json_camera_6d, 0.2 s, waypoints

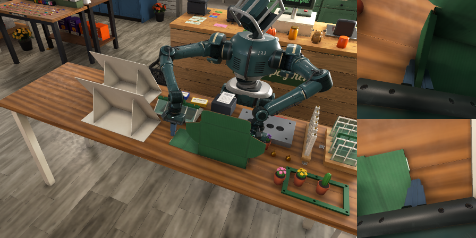R -30 77 1436, -7 89 45, -91 -24 33, 0. L 343 172 1295, -15 94 32, -91 -25 32, 9. Base. Camera 960, 0 -79 -62
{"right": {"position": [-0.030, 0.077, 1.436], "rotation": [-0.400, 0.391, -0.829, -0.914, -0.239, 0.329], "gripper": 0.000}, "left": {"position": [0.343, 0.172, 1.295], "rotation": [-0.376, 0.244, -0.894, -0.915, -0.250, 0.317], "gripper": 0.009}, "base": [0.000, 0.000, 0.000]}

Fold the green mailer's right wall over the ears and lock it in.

{"right": {"position": [-0.025, 0.081, 1.429], "rotation": [-0.393, 0.393, -0.831, -0.917, -0.233, 0.323], "gripper": 0.000}, "left": {"position": [0.344, 0.179, 1.300], "rotation": [-0.376, 0.230, -0.898, -0.914, -0.249, 0.319], "gripper": 0.000}, "base": [0.000, 0.000, 0.000]}
